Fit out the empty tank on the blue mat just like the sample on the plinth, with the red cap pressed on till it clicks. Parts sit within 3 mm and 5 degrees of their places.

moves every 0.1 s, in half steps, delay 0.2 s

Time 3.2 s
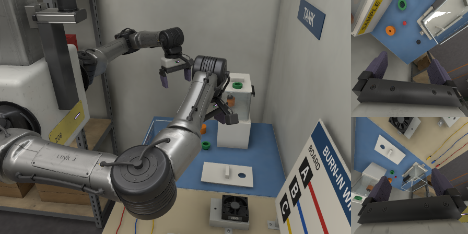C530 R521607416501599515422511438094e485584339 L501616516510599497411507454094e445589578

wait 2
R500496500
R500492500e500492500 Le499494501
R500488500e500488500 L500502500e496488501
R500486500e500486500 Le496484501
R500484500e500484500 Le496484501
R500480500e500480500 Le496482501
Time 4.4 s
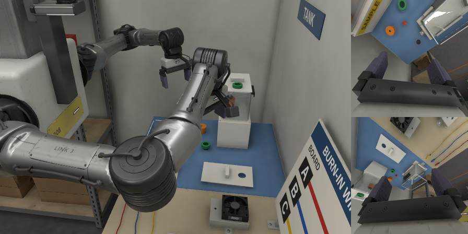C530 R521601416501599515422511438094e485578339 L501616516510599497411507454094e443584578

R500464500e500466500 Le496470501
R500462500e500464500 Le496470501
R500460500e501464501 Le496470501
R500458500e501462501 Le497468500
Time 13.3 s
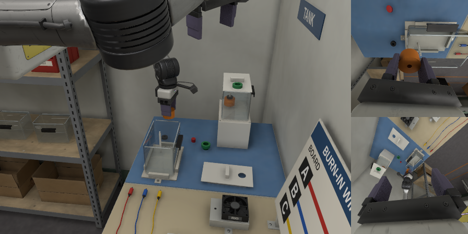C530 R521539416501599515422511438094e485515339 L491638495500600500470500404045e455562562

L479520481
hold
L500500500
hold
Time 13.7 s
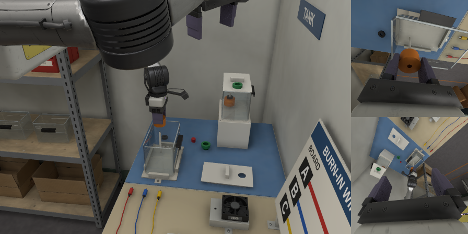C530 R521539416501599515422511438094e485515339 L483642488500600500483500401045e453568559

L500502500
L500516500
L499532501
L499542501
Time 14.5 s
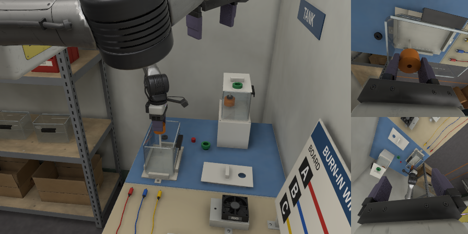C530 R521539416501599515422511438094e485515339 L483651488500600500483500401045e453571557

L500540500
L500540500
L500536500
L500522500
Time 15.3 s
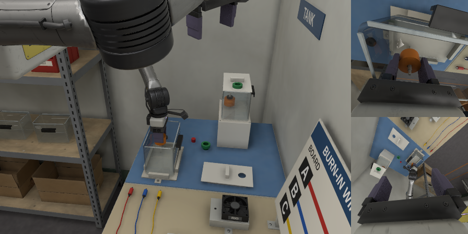C530 R521539416501599515422511438094e485515339 L483664488500600500483500401045e452577553

L500500500500498500507
hold
hold
hold
hold
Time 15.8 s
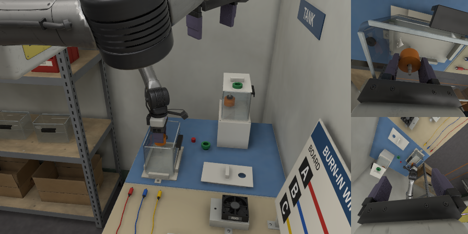C530 R521539416501599515422511438094e485515339 L483664488500600500484500401051e452577553

hold
hold
hold
L500494500
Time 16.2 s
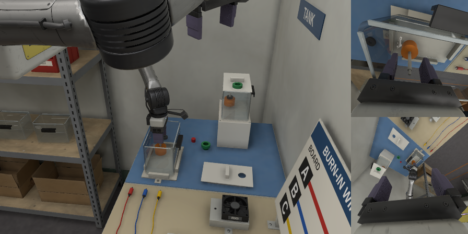C530 R521539416501599515422511438094e485515339 L483664488500600500484500401052e452577553

L500468500500504500500
L501438501500506500500
L503412506500512500500
L503406517500518500492
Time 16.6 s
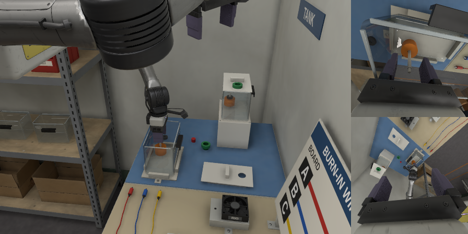C530 R521539416501599515422511438094e485515339 L482661488500600500483500401052e452576553

L505434551500522500500
L510468588501524501500
L513492608500524503500
L514502606499522501500
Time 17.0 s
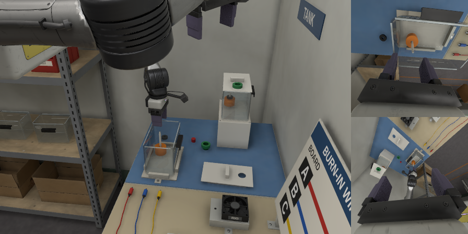C530 R521539416502599515422511438094e485515339 L483644493501600500472500404052e452566561

L509528589500522500500e484458527
L506556567500522500500
L505584534500522500500
L501602513500522500500
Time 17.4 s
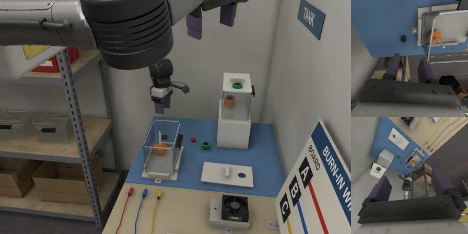C530 R521539416502599515422511438094e485515339 L485644512500600500458500409044e447554570

L499610499499522499500
L499606499501520499500
L499588499501514499500
L499566499500508500500
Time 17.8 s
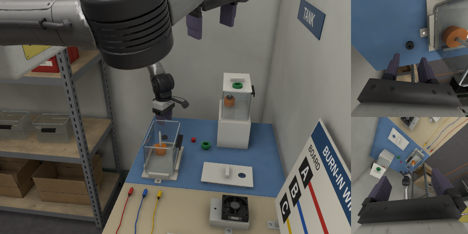C530 R521539416501599515422511438094e485515339 L486665518500600499442499418044e449563565

L500536500
L501512501
hold
hold
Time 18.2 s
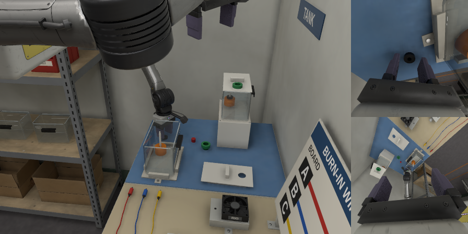C530 R521539416501599515422511438094e485515339 L486680518500600500436500423044e450572558

L500514500
L500524500500500500476
L499522499
hold
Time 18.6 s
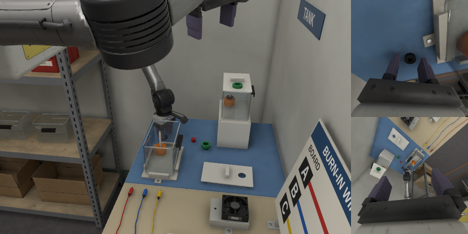C530 R521539416501599515422511438094e485515339 L486681519500600500437500423044e450572558

L500502503
hold
hold
hold
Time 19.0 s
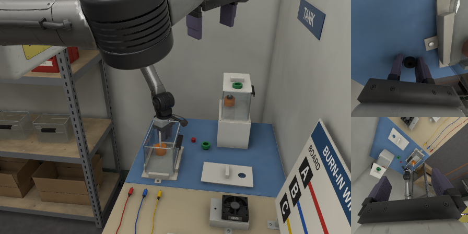C530 R521539416501599515422511438094e485515339 L486683518500600500437500423028e450574556

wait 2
L500472500500498500500
L500442500500492500500
L501414501501484499500e495446541
L501404501500478500500
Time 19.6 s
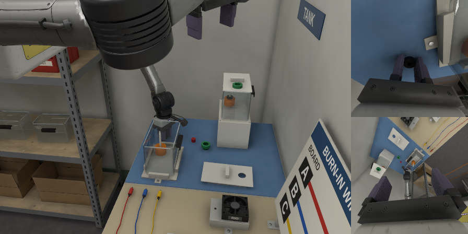C530 R521539416501599515422511438094e485515339 L486682518500600500437500422027e450573557

L500396497500474500500
L500396492500472500500
L498402475500474500500
L496412456499474501500
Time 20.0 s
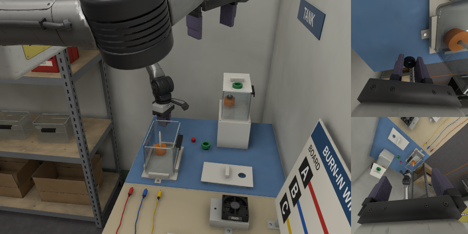C530 R521539416501599515422511438094e485515339 L486662518500600500449500414027e448561566

L492438429499474501500
L491464411500472500500
L489490399500474500500e530552459
L490506404500476500500
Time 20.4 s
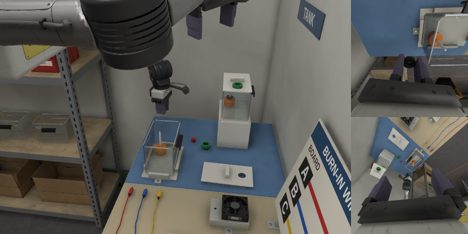C530 R521539416501599515422511438094e485515339 L485646512500600500464500407027e447556569

L493522426500484500500
L494530450499490501500
L495524477
hold
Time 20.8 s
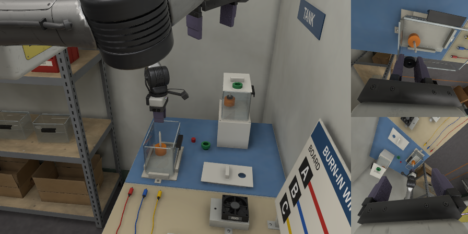C530 R521539416501599515422511438094e485515339 L483645491501600500482500402027e453567560

hold
hold
L501514499
L501530499
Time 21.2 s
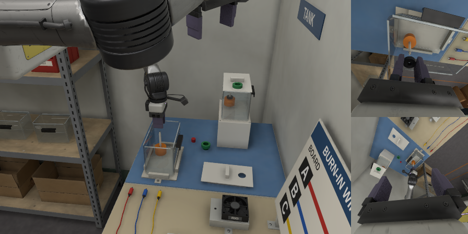C530 R521539416501599515422511438094e485515339 L482648488500600500484500401027e453570558

L499540499
L499538499
L500538500
L500538500
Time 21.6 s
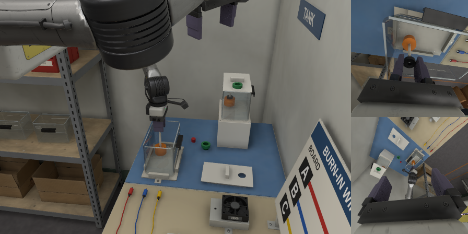C530 R521539416501599515422511438094e485515339 L483652488500600500483500401027e453573556

L500536500
L500532500
L500520500
hold
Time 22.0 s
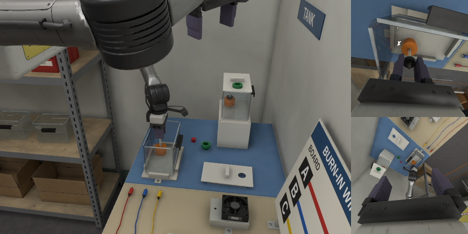C530 R521539416501599515422511438094e485515339 L482661488500600500483500401027e452576554

hold
hold
L500500500501500499510
L500500500501500499507
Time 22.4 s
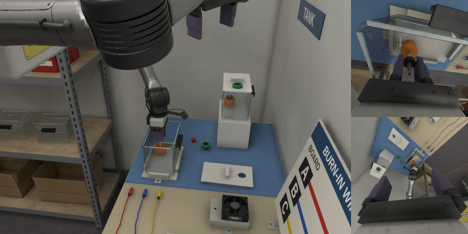C530 R521539416501599515422511438094e485515339 L483664488500600500483500401027e452577553

L500500500500500500500
hold
hold
L500500500
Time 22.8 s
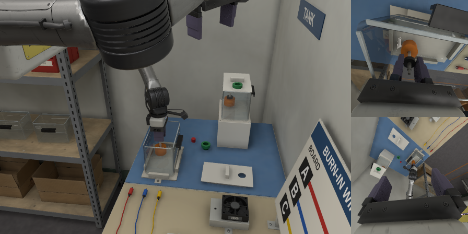C530 R521539416501599515422511438094e485515339 L482664488500600500483500401028e452578553

hold
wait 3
L503466500500494500500
L508432500500488500500
L528410500500478500500e517464520
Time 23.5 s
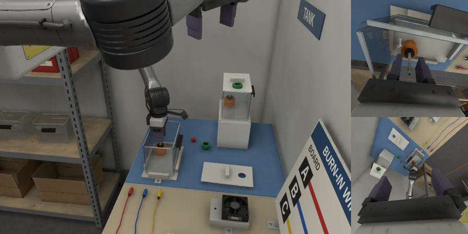C530 R521539416501599515422511438094e485515339 L482663488500600500484500401034e452577553

L551412498500468500503e525468512
L581436497500462500500e533482493
L600468503501462501500
L601488527500462500500
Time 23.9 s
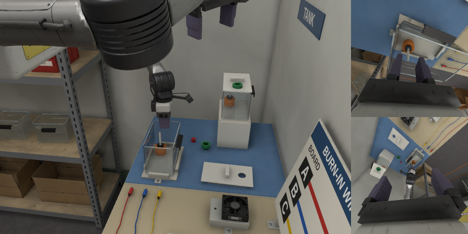C530 R521539416501599515422511438094e485515339 L490646488501600500502500400034e454571556

L588500556500462500500
L560518584500460500500
L537540590500460500500
L525572571500462500500
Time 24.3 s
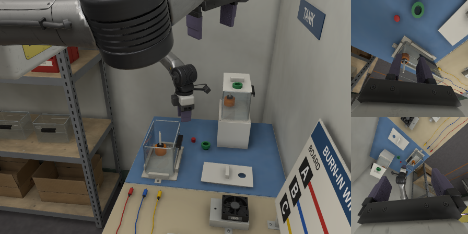C530 R521539416501599515422511438094e485515339 L509644496500600500529500404037e460570554

L525596546500464500500
L527608524501474499500
L522608517501484499500
L515594510500492497500
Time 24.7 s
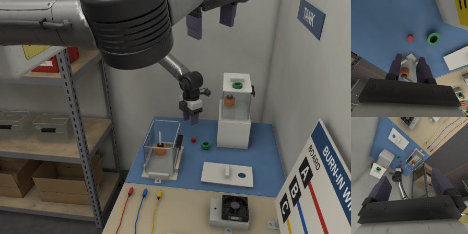C530 R521539417501599515422511438094e485515339 L515657508499600500552500414037e458573553

L510574504
L504542501
hold
hold
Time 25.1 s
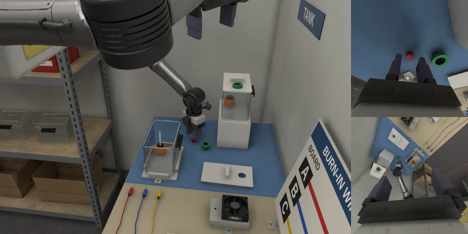C530 R521539416501599515422511438094e485515339 L518676511500600500558500419037e459582542

hold
L500512500
L500522500
L499526499
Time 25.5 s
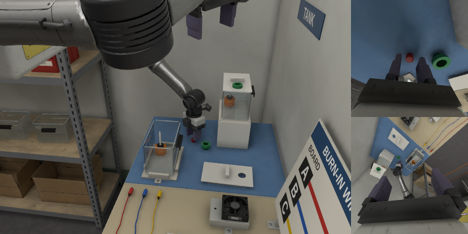C530 R521539416501599515422511438094e485515339 L518678511500600500558500419037e460583541

L499522499500500500475
L499514501
hold
hold
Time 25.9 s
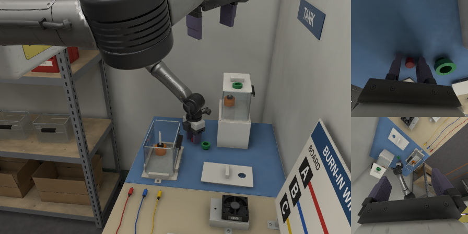C530 R521539416501599515422511438094e485515339 L518683511500600500558500419037e460585538

hold
hold
hold
hold
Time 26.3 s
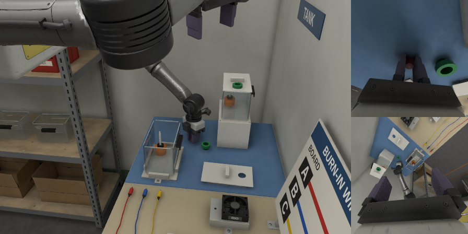C530 R521539416501599515422511438094e485515339 L518683511500600500558500419019e460586537

hold
L500472500500504500500
L500440500500510500500
L503414503500518500500
L501404501500528503500
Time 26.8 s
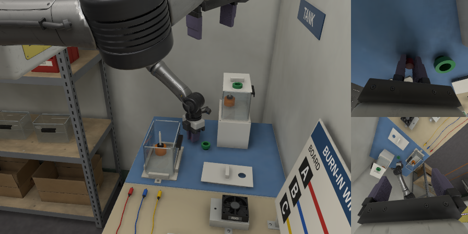C530 R521539416501599515422511438094e485515339 L518680511501600500557500418019e460585539

L497398497500534503500
L490396493500534500500
L473404484500534500500e495444549
L454416473499534501500
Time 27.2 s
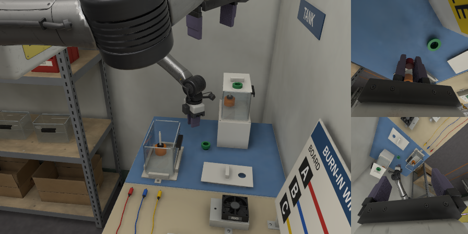C530 R521539416501599515422511438094e485515339 L518659511500600500539500408019e459575550

L435440460499534501500
L421462448499536501500
L413484442500536503500
L412498444500534503500
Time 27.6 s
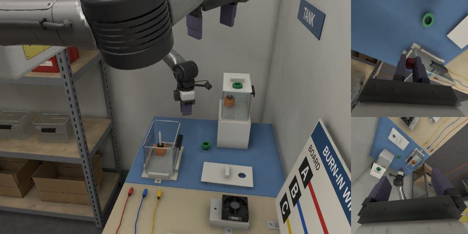C530 R521539416501599515422511438094e485515339 L507644504501600500516500401019e457565559

L413510445500532500500
L419518448500530500500
L440530461500520500500
L464536474499512501500
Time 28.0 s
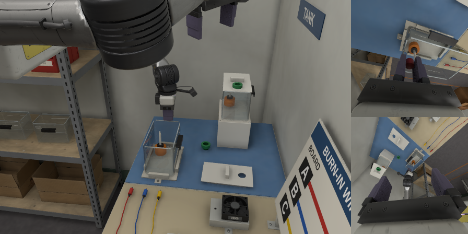C530 R521539416501599515422511438094e485515339 L489644493500600500491500400019e454567560

L483526488
hold
hold
hold
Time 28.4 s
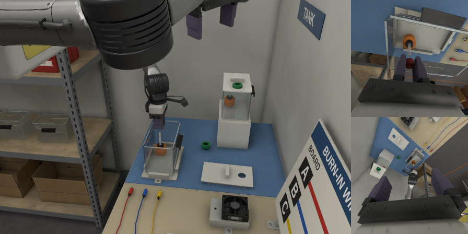C530 R521539416501599515422511438094e485515339 L482650488500600500483500401019e452572557

hold
L500500500
L500504500
L500510500
L500512500
L500512500
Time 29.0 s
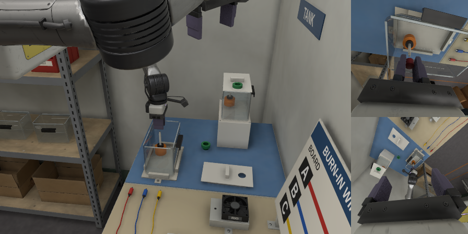C530 R521539416501599515422511438094e485515339 L483650488500600500483500401019e452572557

L500512500
L500512500
L500512500
L500512500
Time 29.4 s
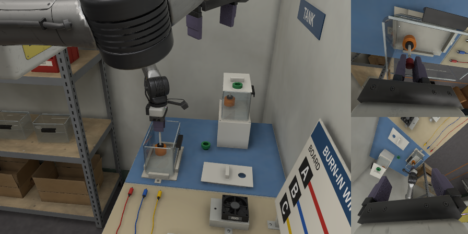C530 R521539416501599515422511438094e485515339 L482653488500600500483500401019e452573556

L500512500
L500512500
L500512500
L500512500
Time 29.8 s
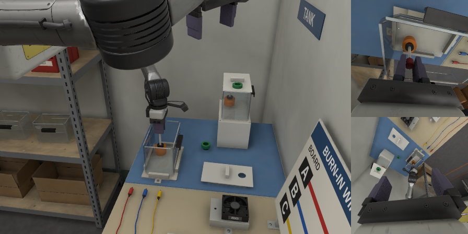C530 R521539416501599515422511438094e485515339 L483655488500600500483500401019e452574555

L500512500
L499512501
L499514501
hold
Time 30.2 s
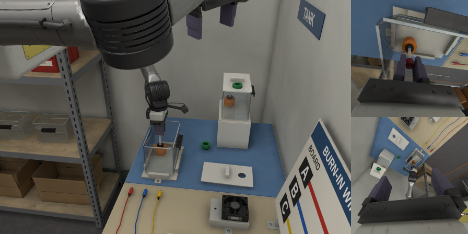C530 R521539416501599515422511438094e485515339 L483657488500600500483500401019e452575555

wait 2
L497506500
L497500500500500500510
L499500501500500500507
hold
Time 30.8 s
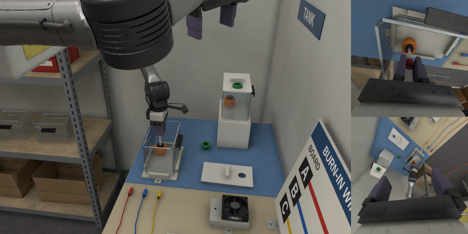C530 R521539416501599515422511438094e485515339 L483657488500600500483500401019e451575555

L500500500
hold
hold
hold
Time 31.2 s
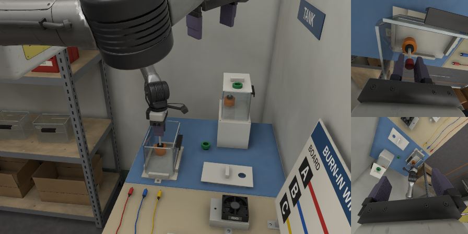C530 R521539416501599515422511438094e485515339 L483657488500600500483500401026e451575555

hold
L510468496500500497500e511484506
L524440488500500494500
L557434472499500490500
L581452454497502486540
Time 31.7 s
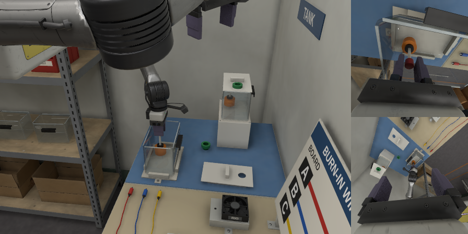C530 R520539416501599515422511438094e485515339 L483655488501600500483500401026e452574555

L598474443496502482540
L605492442496502482540
L605508445496500482540
L604520443497500480535e546524433
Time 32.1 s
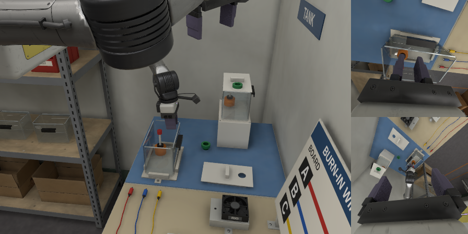C530 R521539416501599515422511438094e485515339 L498645480510599498483500402030e459574551

L603534445497502480500
L598542446497502480500
L594554450496502482500
L588564453495502480500
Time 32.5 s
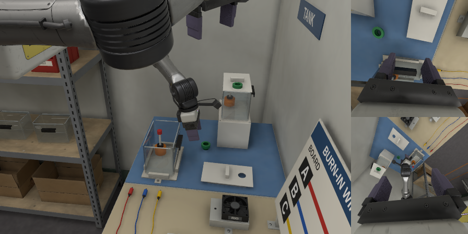C530 R521539416501599515422511438094e485515339 L520649468523597496482500402066e469579537

L584570454495500480500
L576572457496500482500
L557568467499500487500
L537560481500502492500
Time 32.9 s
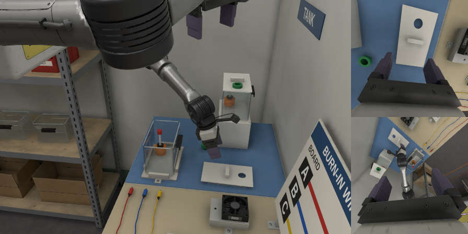C530 R521539416501599515422511438094e485515339 L539661458535593493481500402074e474585519

L516538493
hold
L500502503
hold
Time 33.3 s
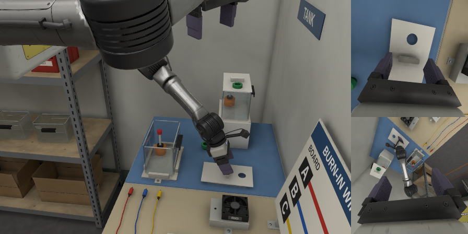C530 R521539416501599515422511438094e485515339 L548672453541591492480500402074e476589503

L500504500
L501514499
L504526499
L504528499
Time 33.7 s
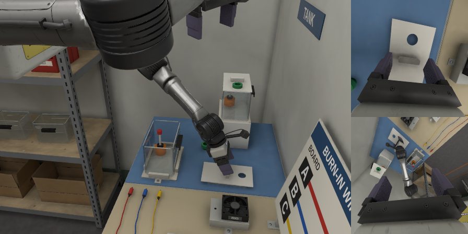C530 R521539416501599515422511438094e485515339 L548673453541591492480500402074e476589503

L504522499500500500460
L501514499500500500460
L500508500500500500460
hold
